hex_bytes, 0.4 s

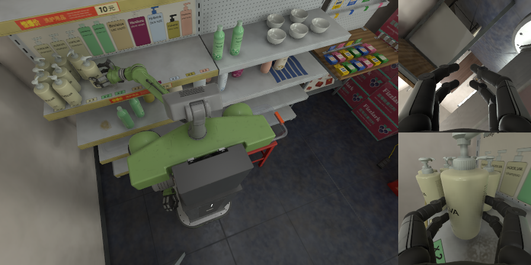R -546 731 737, -98 18 12, 12 0 99, 65, tips 18 -39 146, 18 42 146, -18 41 146, -18 -38 146. L -193 1411 147, 20 19 -96, 65 71 27, 20, tips 18 18 146, 18 -18 147, -18 -18 147, -18 18 147. Base. Camera 1863, 0 88 47, 100 0 0

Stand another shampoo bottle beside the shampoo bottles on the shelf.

7C1801A5D8238088099A7800800800800800800800800800800800800800800800800800800D8E800800800800800800800800800800800800800800800
